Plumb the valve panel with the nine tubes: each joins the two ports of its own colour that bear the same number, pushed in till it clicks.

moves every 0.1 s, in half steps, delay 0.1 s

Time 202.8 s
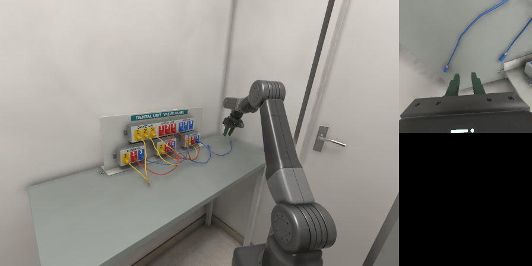C518 R556594533483591537408499461027e564517423

R552536544503510500500
R533532533503506500500
R513522519503502500500
R504512508
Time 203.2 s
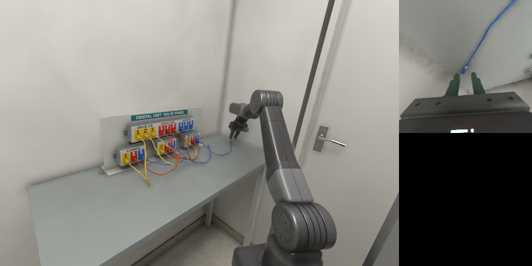C518 R565602542486591539406500466027e567524430

hold
hold
hold
hold
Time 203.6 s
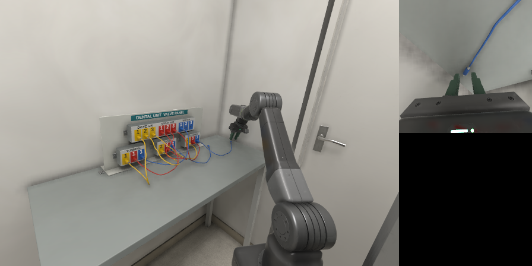C518 R565603543486591540406500466027e567524430

hold
R497498497
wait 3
R496508502
R495518506
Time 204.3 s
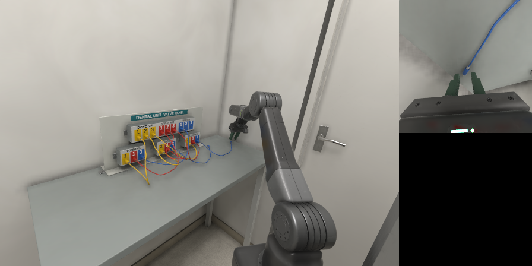C518 R565604543486591540406500466027e567525430

R494526508
R495528509
R495522509
R496514505
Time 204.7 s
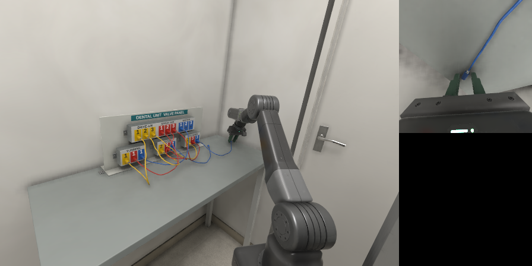C518 R564609545486591540406500466027e566528433

R497508500
hold
R501500498500500500473
hold
hold
